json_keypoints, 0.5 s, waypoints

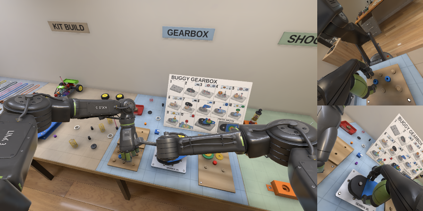R 440 45 70, -1 -3 -100, 100 -3 0, 49, tips 15 13 125, 24 77 125, 7 78 126, -10 40 66, -21 40 59. L 403 221 51, 1 -2 -100, 95 31 0, 24, tips 15 -27 124, 24 -66 125, 6 -66 126, -10 -40 66, -21 -39 60. Base. Camera 107 19 626, 74 16 -65, 21 -98 0
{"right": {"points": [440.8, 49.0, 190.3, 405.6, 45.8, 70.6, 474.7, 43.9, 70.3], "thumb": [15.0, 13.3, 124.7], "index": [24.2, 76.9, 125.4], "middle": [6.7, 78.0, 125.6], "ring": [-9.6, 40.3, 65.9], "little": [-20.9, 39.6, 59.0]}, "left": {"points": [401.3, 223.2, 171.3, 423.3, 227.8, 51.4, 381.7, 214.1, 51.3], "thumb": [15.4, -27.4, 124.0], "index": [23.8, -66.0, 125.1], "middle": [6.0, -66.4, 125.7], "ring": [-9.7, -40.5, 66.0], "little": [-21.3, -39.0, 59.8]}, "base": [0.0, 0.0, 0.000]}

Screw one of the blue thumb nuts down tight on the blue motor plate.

{"right": {"points": [440.4, 34.4, 190.7, 417.5, 32.8, 70.8, 462.3, 32.3, 70.6], "thumb": [15.7, 28.2, 122.9], "index": [23.2, 63.9, 124.0], "middle": [6.3, 64.4, 123.8], "ring": [-9.6, 40.3, 64.9], "little": [-20.7, 39.6, 59.2]}, "left": {"points": [401.3, 223.2, 171.3, 423.4, 228.0, 51.4, 381.6, 214.1, 51.2], "thumb": [15.5, -27.1, 124.0], "index": [23.7, -66.1, 125.0], "middle": [5.9, -66.3, 125.7], "ring": [-9.7, -40.5, 66.1], "little": [-21.1, -39.0, 59.9]}}
